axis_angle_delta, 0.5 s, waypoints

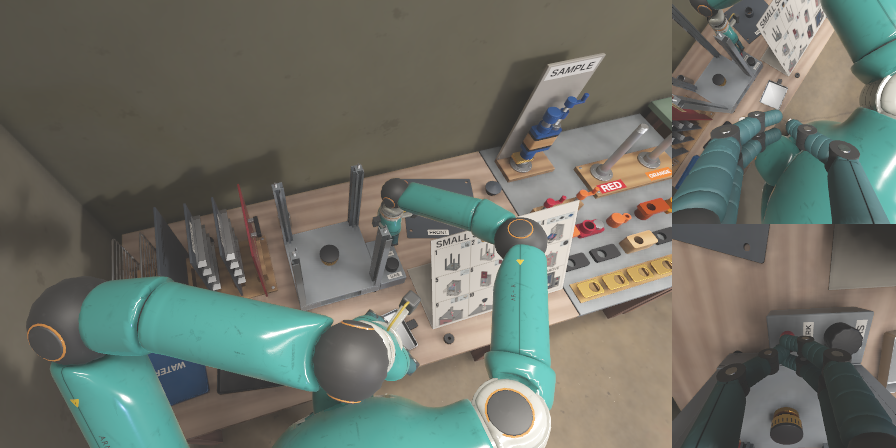R 550 -258 99, 1 1 -100, -100 -1 -1, 0, tips 0 -2 144, 12 3 145, -12 2 146. L 186 -90 508, 21 -37 -91, -87 -49 0, 4, tips 0 11 145, 12 -10 147, -12 -10 147. Base. Camera 66 34 1109, 49 -15 -86, -28 -96 1

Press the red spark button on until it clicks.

right position: -0.3 0.0 -1.8; rotation: -0.15 0.98 0.13 0.5; thumb: 0.0 2.9 -2.0; index: 0.0 -2.0 -1.2; middle: 0.0 -2.4 -1.4
left position: 0.1 0.0 0.0; gripper: 0.4; thumb: 0.0 0.0 0.0; index: 0.0 0.0 0.0; middle: 0.0 0.0 0.0
base: 0.0 0.0 0.0
